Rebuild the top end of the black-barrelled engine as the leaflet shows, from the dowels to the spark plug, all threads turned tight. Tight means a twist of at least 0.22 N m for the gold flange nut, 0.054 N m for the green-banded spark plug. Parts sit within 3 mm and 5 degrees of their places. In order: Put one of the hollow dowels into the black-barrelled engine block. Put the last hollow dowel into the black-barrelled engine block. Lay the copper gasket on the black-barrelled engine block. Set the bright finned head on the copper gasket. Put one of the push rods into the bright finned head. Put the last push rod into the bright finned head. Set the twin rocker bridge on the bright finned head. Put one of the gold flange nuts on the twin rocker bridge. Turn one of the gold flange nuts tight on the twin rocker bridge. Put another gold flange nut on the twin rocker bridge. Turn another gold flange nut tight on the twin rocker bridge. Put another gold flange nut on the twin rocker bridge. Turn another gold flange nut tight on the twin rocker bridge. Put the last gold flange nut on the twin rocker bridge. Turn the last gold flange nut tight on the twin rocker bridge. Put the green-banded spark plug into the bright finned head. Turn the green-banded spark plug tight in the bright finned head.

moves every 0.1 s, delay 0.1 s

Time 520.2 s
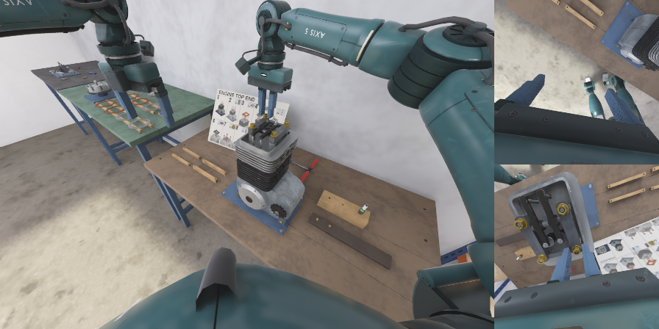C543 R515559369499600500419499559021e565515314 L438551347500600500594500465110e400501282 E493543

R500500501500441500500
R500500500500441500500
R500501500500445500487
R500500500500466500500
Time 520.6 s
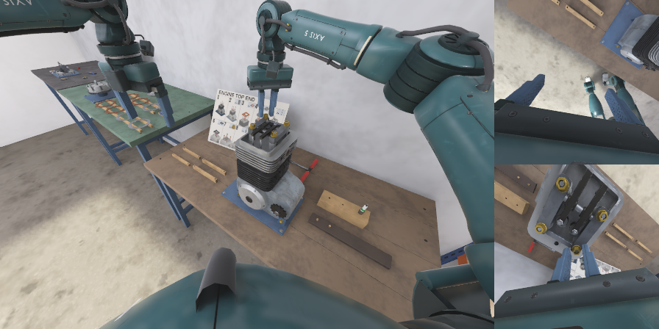C543 R514559369499600500403499474019e565517315 L438551347500600500594500465110e400501282 E493543

R500500500500489499500
R500500500500498499500
R500500500500504500500
R500500500500525500496
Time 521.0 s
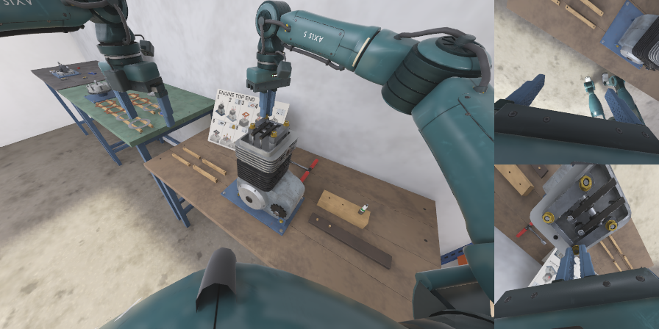C543 R515559369499600500410499456011e565518315 L438551347500600500594500465110e400501282 E493543

R500500500500547500500e500494498
R500500500500557500500
R500500500500559500500
R500500500500559500500
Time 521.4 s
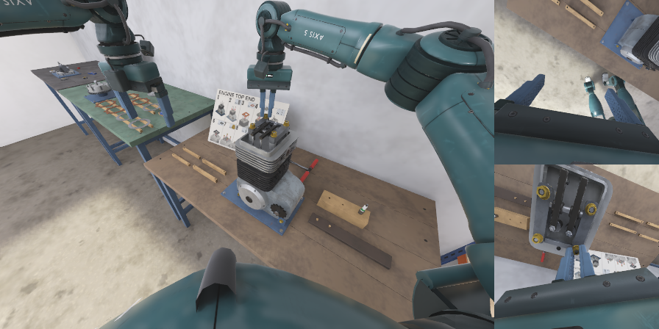C543 R515559369499600500403499524011e565516315 L438551347500600500594500465110e400501282 E493543

R500500500500558500500
R500500500500559500500
R500500500500559500500
R499500500500559500500e498493498
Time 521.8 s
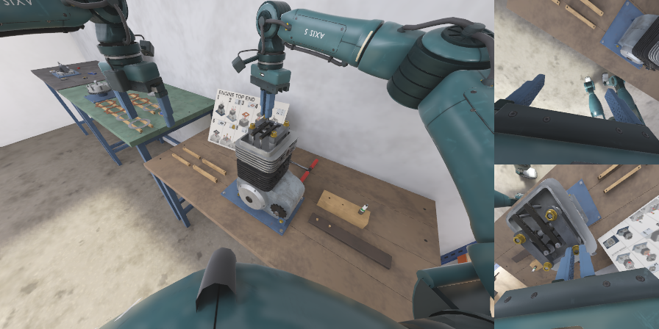C543 R515559369499600500458500591011e565515314 L438551347500600500594500465110e400501282 E493543

R499500500500558500500
R499500500500559499500
R499500500500559499500
R499500500500559500500
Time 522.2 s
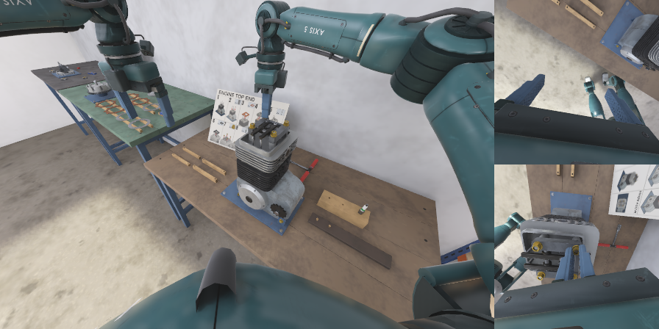C543 R514559369499600500544501590011e564513313 L438551347500600500594500465110e400501282 E493543

R499500500501560500500
R499500500501559500500
R499500501500559500500e497492497
R499500501500559500500
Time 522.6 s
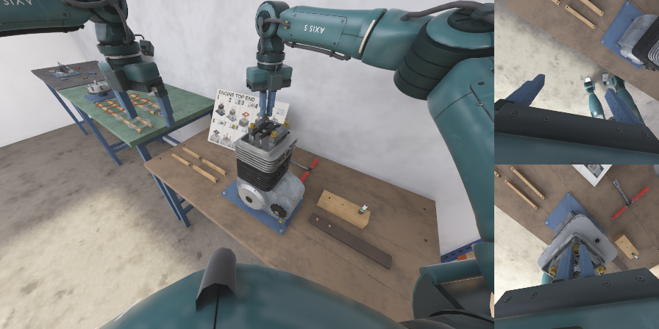C543 R514559369499600500598501521011e564511313 L438551347500600500594500465110e400501282 E493543

R499500501500559500500
R499500501500559499500
R499500501500559499500
R500500501501560499500
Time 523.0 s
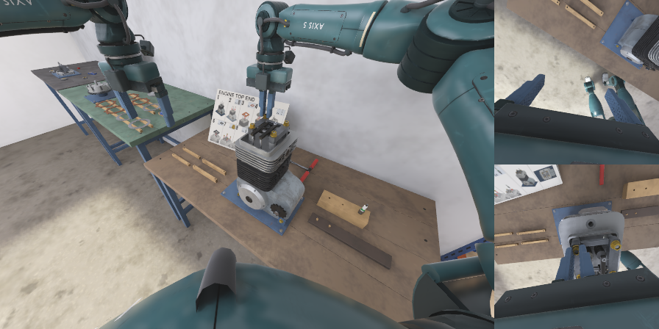C543 R514559369499600499578500437011e562508312 L438551347500600500594500465110e400501282 E493543

R500500501501559499500
R500500501501559500500e497490496
R500500501500555500510
R500500501500534500500
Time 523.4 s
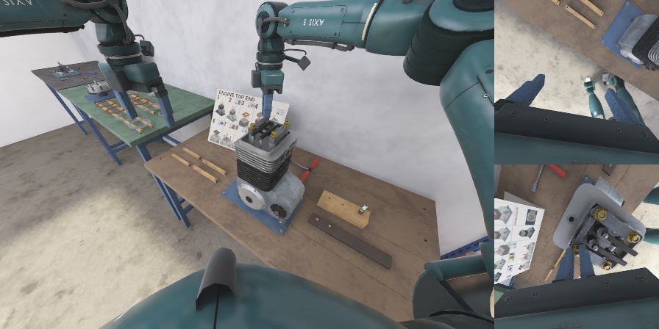C543 R514559369499600500500500400011e561505311 L438551347500600500594500465110e400501282 E493543

R500500500500511500500
hold
R501500500500496499500
R500500500500475500500
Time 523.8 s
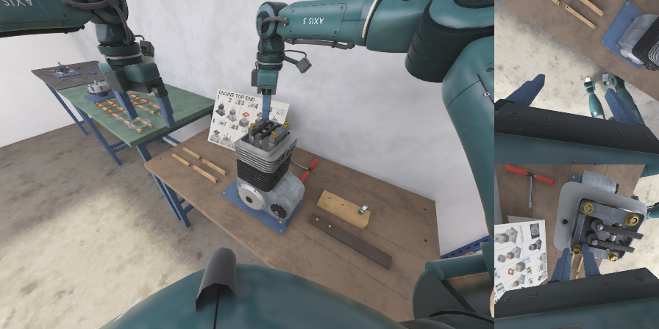C543 R514559369499600500480499402021e561504310 L438551347500600500594500465110e400501282 E493543

R499500500500453500500
R500500500500443500500
R500500500500441501500
R500500500500441501500
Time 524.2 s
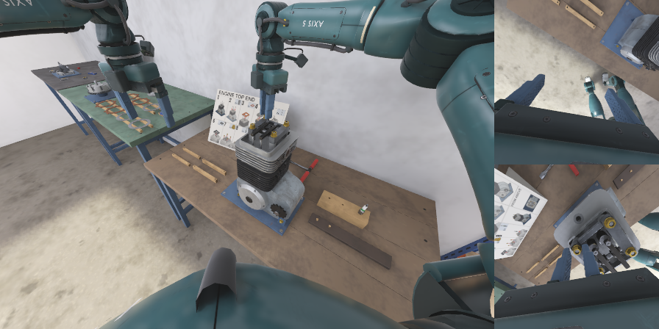C543 R514559369499600500548500412021e561506311 L438551347500600500594500465110e400501282 E493543

R500500500500441500500
R500500500500441500500
R500500500500441500500
R500500500500442500500e501503501
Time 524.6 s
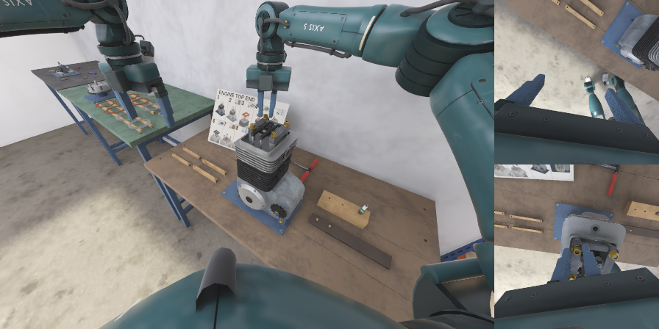C543 R514559369499600500599501483021e563510312 L438551347500600500594500465110e400501282 E493543

R500500499500441500500
R500500499500442500500
R500500500500441501500
R500500501500442501500
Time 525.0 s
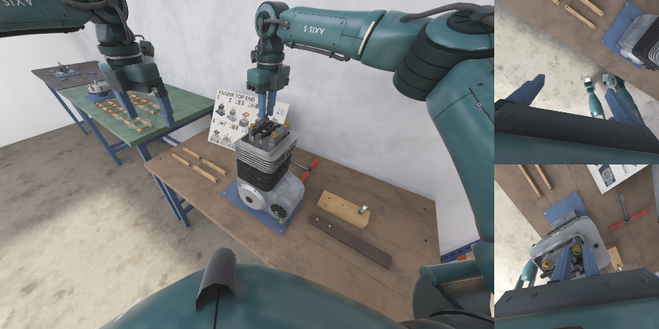C543 R514559369499600500575501566021e564511313 L438551347500600500594500465110e400501282 E493543

R500500500500441500500
R500501500500441500500
R500500500500441500500
R501500500500441500500e501501500
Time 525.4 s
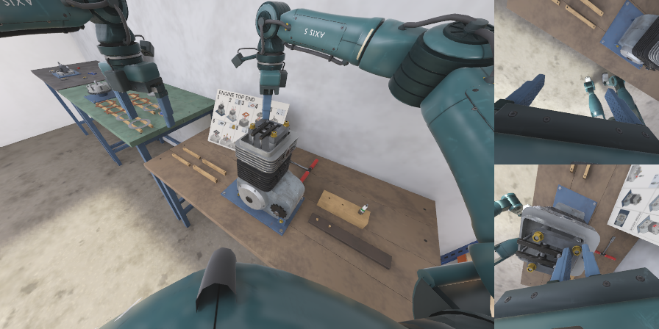C543 R514560369499600500495500600021e565514314 L438551347500600500594500465110e400501282 E493543

R501500500500441500500
R500500500500442500500
R500501500500441500500
R500500500500441500500
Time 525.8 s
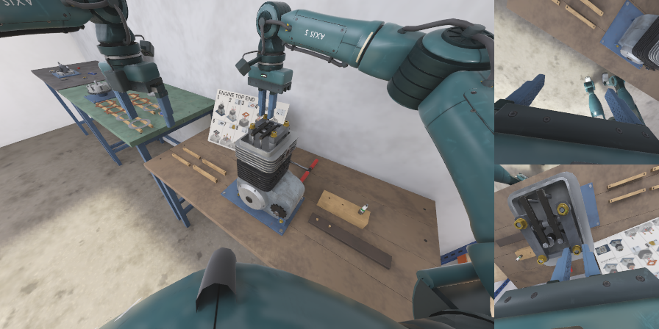C543 R515560369499600500419499558021e565516314 L438551347500600500594500465110e400501282 E493543

R500500500500442500500
R500500500500442500500
R500500501500446500479
R500500501500466499500
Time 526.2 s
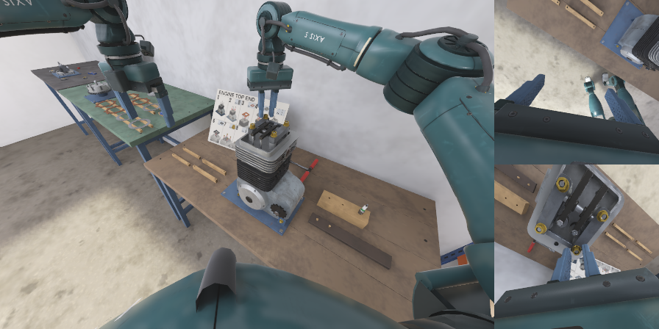C543 R515560369499600500403499474021e565518315 L438551347500600500594500465110e400501282 E493543

R500500500500488499500
R500500500500498500500
hold
hold
R501500500500525500500
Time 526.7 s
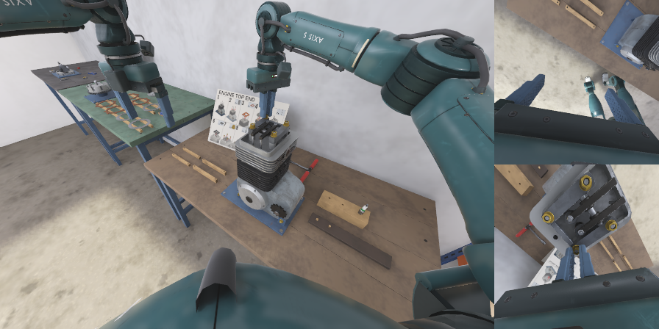C543 R514560369499600500411499455011e565518315 L438551347500600500594500465110e400501282 E493543

R501500500500550500500e501494498
R500500500500558500500
R500500499500559500500
R500500499500558500500
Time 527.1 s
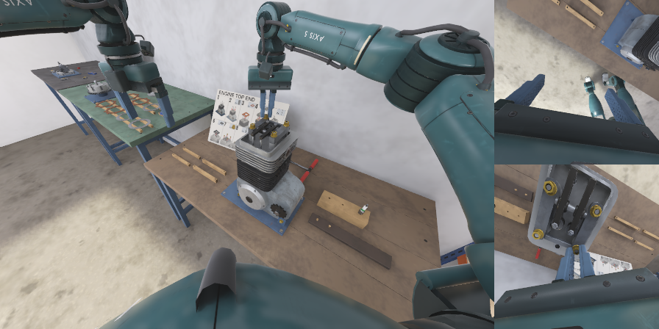C543 R515560369499600500401499513011e565517315 L438551347500600500594500465110e400501282 E493543

R500500499500559500500
R500500499500559500500
R499500499500558500500
R499500499500559500500e498492498
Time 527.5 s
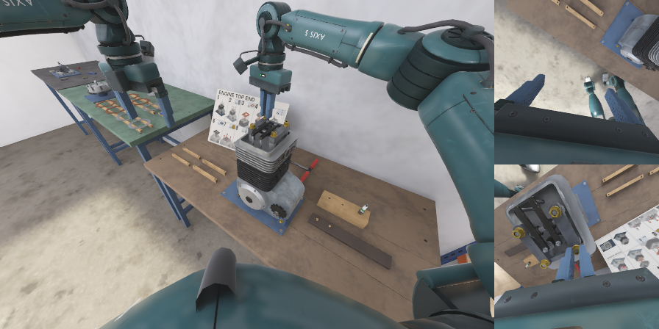C543 R515560369499600500447499585011e565516314 L438551347500600500594500465110e400501282 E493543

R499500500500558500500
R499500500500558500500
R499500500500559500500
R499500500500558500500
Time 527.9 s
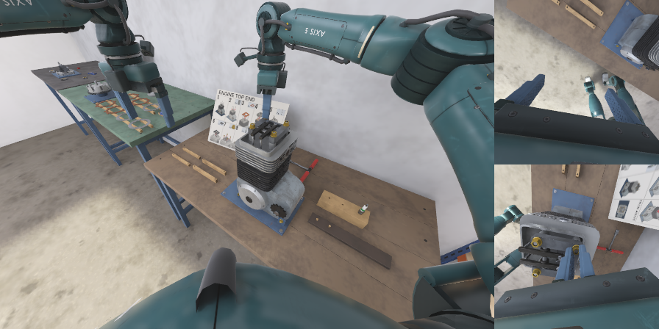C543 R515560369499600500534500594011e565513313 L438551347500600500594500465110e400501282 E493543

R499500500500558500500
R499500501500558500500
R499500501500559500500e496491497
R499500501500559500500
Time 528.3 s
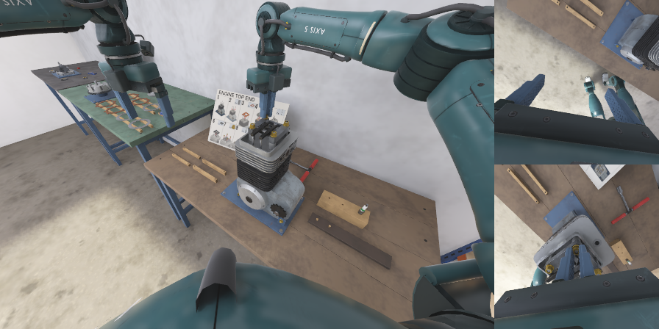C543 R514560369499600500594501534011e564511313 L438551347500600500594500465110e400501282 E493543

R499500501500559499500
R499500501500559499500
R499500501500559499500
R500500501500559500500
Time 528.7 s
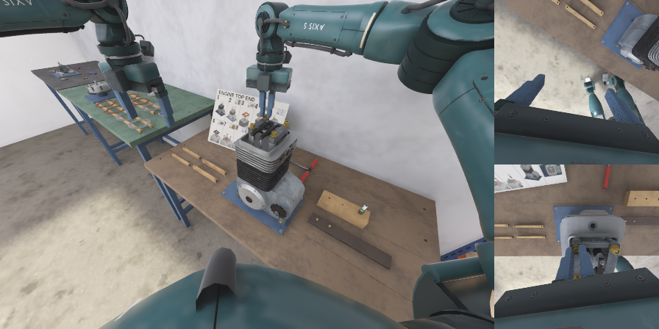C543 R514560369499600500585501448011e563508312 L438551347500600500594500465110e400501282 E493543

R500500501501559500500
R500500501500558499500
R500500501500558499500
R500500501500559499500
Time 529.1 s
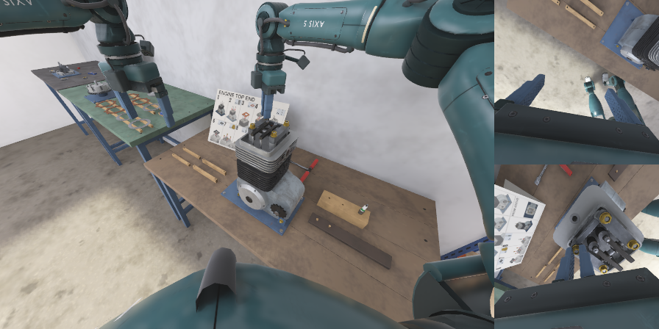C543 R514560369499600500513500401011e561506311 L438551347500600500594500465110e400501282 E493543

R501500501500555499500e495491496
R501500501500535500500
R500500500500494500500
hold
